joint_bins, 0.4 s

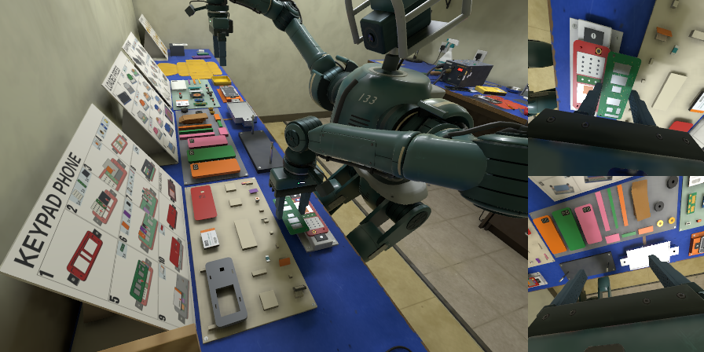R joints 152 49 -131 83 -55 105 -156, 433 -348 280, 0 0 -100, 0 -100 0, 110. L joints 123 50 -120 126 -75 75 -21, 361 191 47, 1 -1 -100, 100 1 1, 49. Torso joints 246. Base. Camera 580 596 480, -27 -76 -59, -95 30 5

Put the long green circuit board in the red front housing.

128 128 128 127 128 128 128 255 136 135 122 161 121 123 153 108 127 128 128 128
